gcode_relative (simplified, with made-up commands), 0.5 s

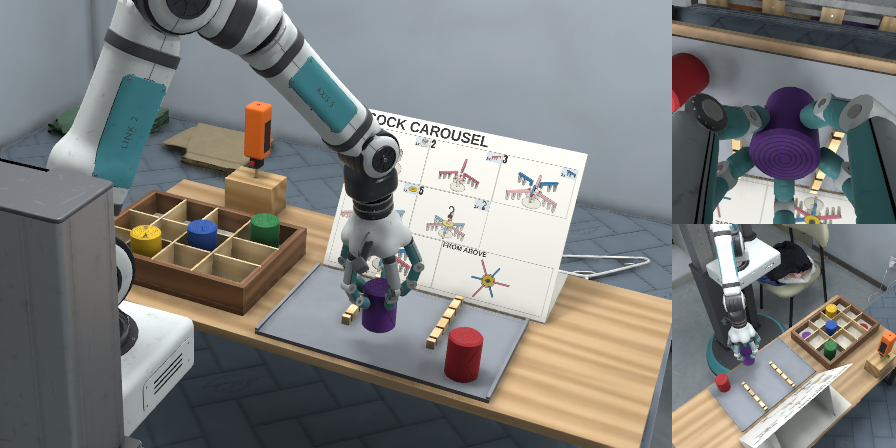R 465 -274 454, 16 -11 -98, 74 67 5, 49, tips 0 -32 146, 32 -10 146, 20 27 146, -19 26 146, -30 -10 146. Camera -841 -644 1257, 84 29 -46, 35 -93 6

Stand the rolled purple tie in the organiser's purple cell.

G91 G1 X-0.3 Y0.3 Z36.4 A0.0 B0.0 C0.0 S34.5
